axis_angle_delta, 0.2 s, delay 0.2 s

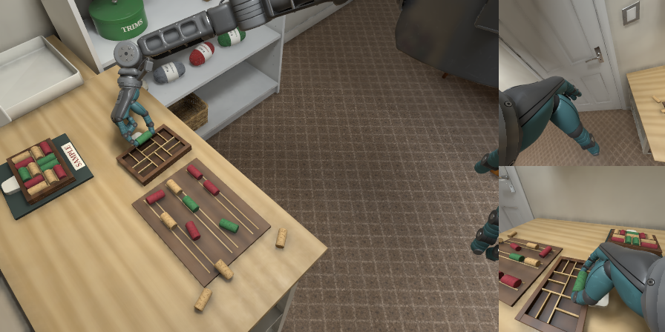R 419 -673 53, 10 55 -83, 98 -19 0, 28, tips 15 16 124, 15 73 125, 6 45 63, -10 43 56. L 493 54 454, 5 -11 -99, -98 -19 -3, 96, tips 15 12 123, 21 -106 124, 4 -106 125, -13 -107 122. Base. Camera 808 -76 817, -49 -30 -82, -52 85 -1

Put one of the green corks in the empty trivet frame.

right position: 0.3 0.1 -1.1; rotation: -0.23 0.38 -0.89 1.1; gripper: 1.2; thumb: 0.1 1.1 -0.1; index: 0.1 -1.0 -0.2; middle: 0.0 0.0 0.0; ring: 0.0 0.0 0.0
left position: 0.0 0.0 0.0
base: 0.0 0.0 0.0
